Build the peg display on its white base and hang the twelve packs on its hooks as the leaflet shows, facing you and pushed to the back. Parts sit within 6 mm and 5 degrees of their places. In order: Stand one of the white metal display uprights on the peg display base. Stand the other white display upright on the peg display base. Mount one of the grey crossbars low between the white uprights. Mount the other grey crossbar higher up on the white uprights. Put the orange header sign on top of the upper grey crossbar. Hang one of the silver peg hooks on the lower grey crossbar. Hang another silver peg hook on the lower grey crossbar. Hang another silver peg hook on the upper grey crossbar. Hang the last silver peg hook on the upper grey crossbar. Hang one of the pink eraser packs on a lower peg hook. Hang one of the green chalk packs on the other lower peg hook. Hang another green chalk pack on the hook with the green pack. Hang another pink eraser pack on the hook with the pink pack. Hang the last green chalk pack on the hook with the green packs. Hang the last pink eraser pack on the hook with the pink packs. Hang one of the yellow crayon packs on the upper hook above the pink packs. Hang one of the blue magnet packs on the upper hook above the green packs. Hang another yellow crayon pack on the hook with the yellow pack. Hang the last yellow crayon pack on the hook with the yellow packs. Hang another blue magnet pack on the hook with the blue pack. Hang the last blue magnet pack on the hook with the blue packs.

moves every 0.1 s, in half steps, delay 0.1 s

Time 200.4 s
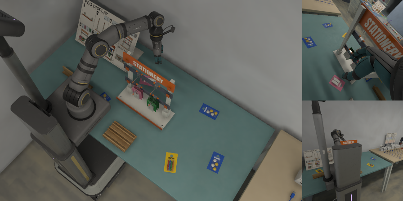C564 R524842479523596513479518404047t513509605i520569605m505569605e449789456

R483658547491508504500
R478660536491504504500
R474660526491504504500
R468660513491502504500
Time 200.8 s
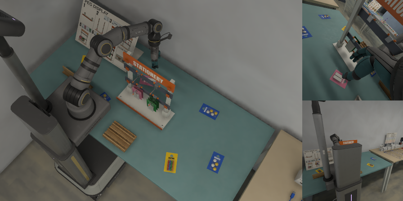C564 R521867486522597506475512404047t513509605i520569605m505569605e452800465

R465656508489500505500
R465646501489498505500
R468632499489496505500
R476612499492496505500
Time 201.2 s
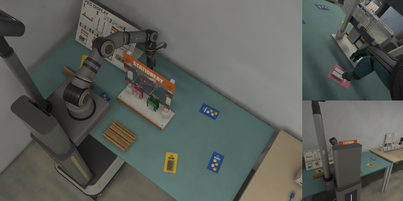C564 R516891487520598500474505403047t513509605i520569605m505569605e453811471

R481592500493496504500
R489568502495496503500
R494546502
R497526502
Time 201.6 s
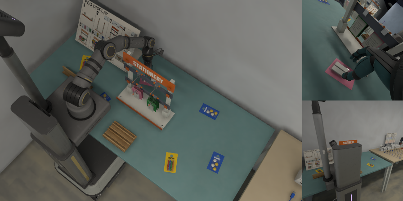C564 R513906487517598496476501403047t513509605i520569605m505569605e454821474

hold
hold
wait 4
R501498497
hold
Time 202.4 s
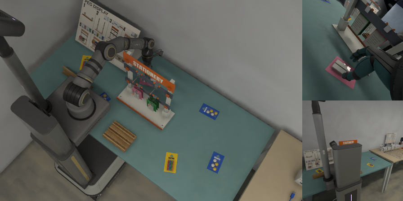C564 R513908488517598496477500403047t513509605i520569605m505569605e454823474

hold
hold
R501520497
R501542497
R501556497
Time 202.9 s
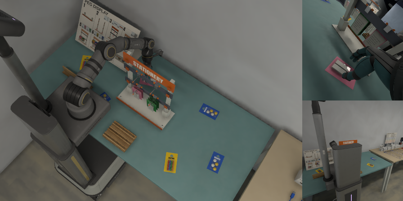C564 R513909487517598496477500403047t513509605i520569605m505569605e454823474

R499554498t500503500i500497500m500497500
R500538500t500505500i500495500m500495500
R500522500m500495500
Rt500504500i500495500m500495500
